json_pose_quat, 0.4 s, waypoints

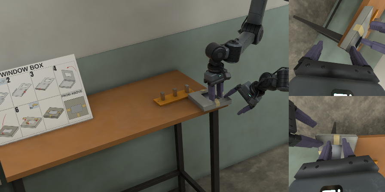R 431 -139 853, 0 -2 -100, 100 7 0, 35. L 352 -112 798, 35 -67 -66, 31 -58 75, 87. Base. Camera 1454 1162 1709, -41 -79 -45, -86 50 -9
{"right": {"position": [0.431, -0.139, 0.853], "rotation": [0.007, 0.681, 0.733, -0.008], "gripper": 0.035}, "left": {"position": [0.352, -0.112, 0.798], "rotation": [0.403, 0.883, 0.219, 0.098], "gripper": 0.087}, "base": [0.000, 0.000, 0.000]}

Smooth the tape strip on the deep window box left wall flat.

{"right": {"position": [0.429, -0.140, 0.852], "rotation": [0.000, 0.755, 0.656, 0.000]}, "left": {"position": [0.351, -0.111, 0.793], "rotation": [0.394, 0.887, 0.219, 0.096], "gripper": 0.086}}
